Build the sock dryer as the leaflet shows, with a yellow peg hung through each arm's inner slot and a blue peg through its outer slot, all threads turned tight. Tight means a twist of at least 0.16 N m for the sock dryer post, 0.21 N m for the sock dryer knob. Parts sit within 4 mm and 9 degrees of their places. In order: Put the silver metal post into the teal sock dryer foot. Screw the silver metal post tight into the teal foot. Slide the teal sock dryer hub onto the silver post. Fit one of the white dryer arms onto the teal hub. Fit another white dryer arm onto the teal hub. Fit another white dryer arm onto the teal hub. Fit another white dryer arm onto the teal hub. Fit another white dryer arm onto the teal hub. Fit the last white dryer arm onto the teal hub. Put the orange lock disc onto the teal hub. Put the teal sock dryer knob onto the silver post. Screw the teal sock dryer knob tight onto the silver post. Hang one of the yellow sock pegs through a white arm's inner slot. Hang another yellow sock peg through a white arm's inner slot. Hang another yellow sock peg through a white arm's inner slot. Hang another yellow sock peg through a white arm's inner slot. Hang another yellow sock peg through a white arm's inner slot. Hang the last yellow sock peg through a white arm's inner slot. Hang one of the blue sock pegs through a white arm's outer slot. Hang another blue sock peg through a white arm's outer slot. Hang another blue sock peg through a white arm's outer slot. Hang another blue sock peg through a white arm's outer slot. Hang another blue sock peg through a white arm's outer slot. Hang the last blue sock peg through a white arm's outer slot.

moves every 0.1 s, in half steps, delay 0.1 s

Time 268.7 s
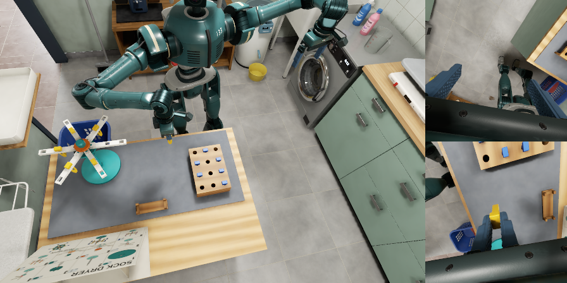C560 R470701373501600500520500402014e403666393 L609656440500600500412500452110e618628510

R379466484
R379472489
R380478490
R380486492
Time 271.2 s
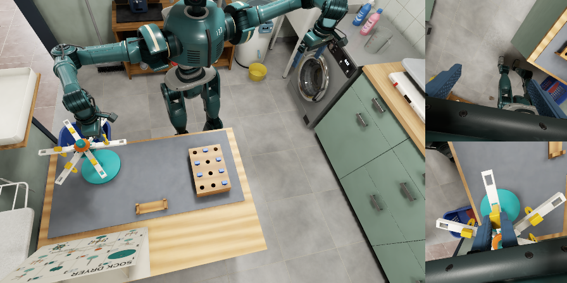C560 R410700368501600500520500402014e375661433 L609656440500600500412500452110e618627510

R500540500
R500546500
R500540500
R500530500500502500510
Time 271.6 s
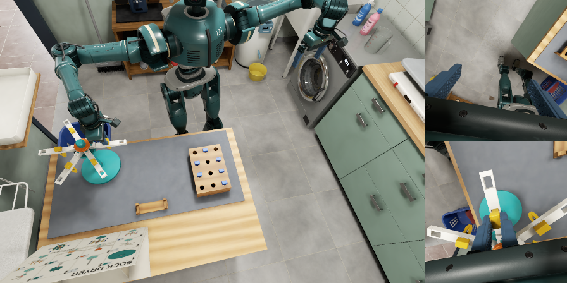C560 R410709368501600500520500402014e375661435 L609656440500600500412500452110e618628510

R500516500
R500506500500500500500
hold
hold
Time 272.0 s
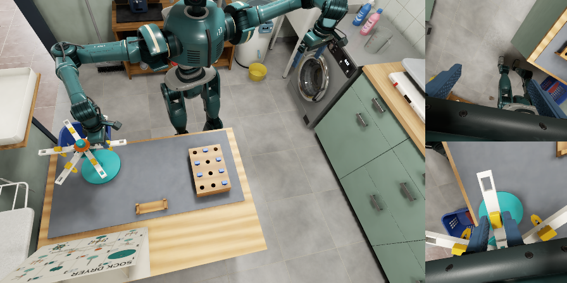C560 R410712368501600500519500402024e374661435 L609656440500600500412500452110e618627510

hold
R504480500
R514462498500500500509
R537466491
R565478484
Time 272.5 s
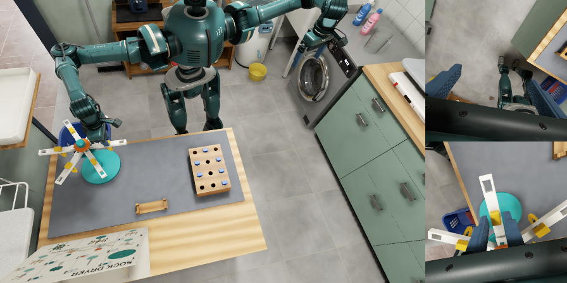C560 R412707368501600500519500402030e375661434 L609656440500600500412500452110e618627510

R595492479
R615506475500498500500
R623520474
R627528472
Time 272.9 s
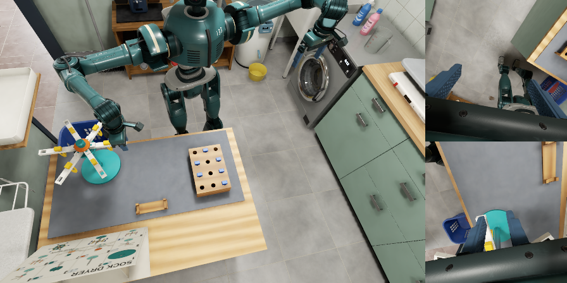C560 R435707363501600500520500402033e381662419 L609656440500600500412500452110e618627510

R629534472500500500500
R628540470e581516411
R629544472e587520422
R629544472e596526429
